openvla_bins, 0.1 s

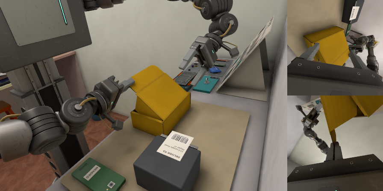R -45 -42 575, 59 -45 67, -36 60 72, 2. L 157 -71 603, -58 81 -6, -54 -44 -71, 99. Base. Camera 404, -11 -87 -48

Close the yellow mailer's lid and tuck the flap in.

128 128 128 128 128 128 3 125 133 127 114 147 133 228 128 128 128
